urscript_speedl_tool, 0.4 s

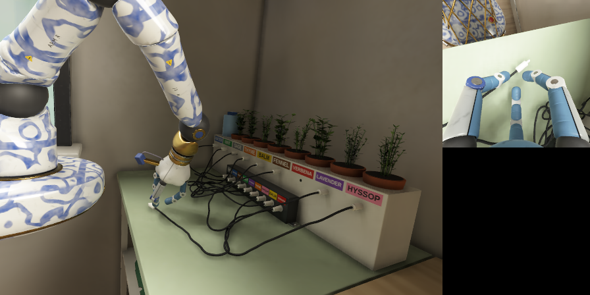R -149 276 679, -36 87 33, 33 -21 92, 26, tips 0 -21 147, 18 10 146, -18 11 146. Base. Camera 321, 1 17 99, 100 -8 0

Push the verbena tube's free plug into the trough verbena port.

speedl(in_tool([0.002, -0.001, 0.014, 0.00, 0.00, 0.00]), a=5)
rq_move(208)
set_thumb([0.000, 0.000, 0.000])
set_index([0.000, 0.000, 0.000])
set_middle([0.000, 0.000, 0.000])
set_base([0.000, 0.000, 0.000])
